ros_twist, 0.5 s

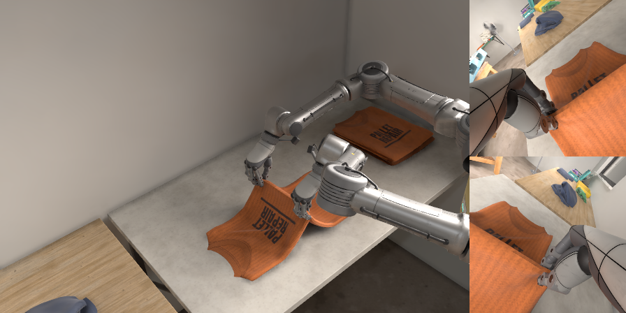R 742 -248 131, 0 1 -100, 64 77 1, 3, tips 16 36 135, 25 54 136, 10 56 136, -11 53 132. L 579 -113 131, 0 1 -100, -63 -77 -1, 2, tips 16 -35 135, 26 -52 135, 9 -55 136, -11 -52 132. Base. Camera 468 993 1195, 22 -77 -60, -97 -22 -8

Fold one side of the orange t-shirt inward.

right_twist: {linear: {x: 0.000, y: 0.001, z: 0.094}, angular: {x: 0.00, y: 0.00, z: 0.00}}
right_gripper: {position: 0.000}
right_thumb: {thumb_x: 0.000, thumb_y: 0.000, thumb_z: 0.000}
right_index: {index_x: 0.000, index_y: 0.000, index_z: 0.000}
right_middle: {middle_x: 0.000, middle_y: 0.000, middle_z: 0.000}
right_ring: {ring_x: 0.000, ring_y: 0.000, ring_z: 0.000}
left_twist: {linear: {x: -0.001, y: 0.001, z: 0.091}, angular: {x: 0.00, y: 0.00, z: 0.00}}
left_gripper: {position: 0.000}
left_thumb: {thumb_x: 0.000, thumb_y: 0.000, thumb_z: 0.000}
left_index: {index_x: 0.000, index_y: 0.000, index_z: 0.000}
left_middle: {middle_x: 0.000, middle_y: 0.000, middle_z: 0.000}
left_ring: {ring_x: 0.000, ring_y: 0.000, ring_z: 0.000}
cmd_vel: {linear: {x: 0.000, y: 0.000}, angular: {z: 0.000}}
